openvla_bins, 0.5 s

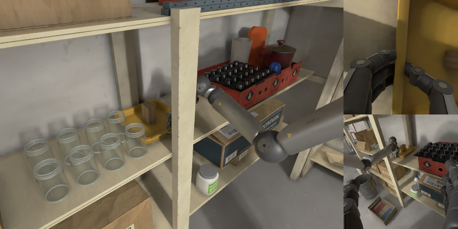R 850 -244 809, -98 11 15, 9 -40 91, 126, tips 0 -75 145, 23 74 147, 0 74 147, -23 74 147. L -2 61 959, -49 75 44, -61 -66 44, 2, tips 0 11 144, 23 -6 145, 0 -9 145, -23 -12 146. Camera 1568, -1 -86 -52

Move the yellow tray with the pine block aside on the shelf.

128 128 128 128 128 128 255 128 128 128 128 128 128 128 128 128 128 128 128 128 128 128 128 128 128 13 128 130 128 128 126 128 128 125 128 128 125 128
